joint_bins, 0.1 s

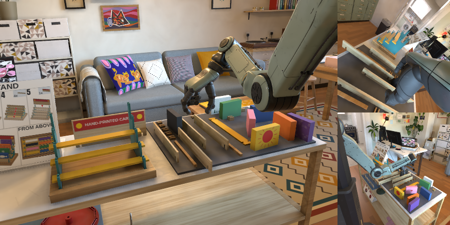R joints 70 28 80 43 -108 -88, 387 -451 117, 8 -1 -100, 86 51 6, 39, tips 20 15 144, 20 94 140, 8 53 90, -13 49 80. Torso joints 674. Base. Camera 277 491 469, 21 -91 -35, -98 -22 -4

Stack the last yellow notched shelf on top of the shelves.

135 131 122 127 127 118 62 129 129 127 128 125 128 128 128 128 128 128 128 128 128 128 128
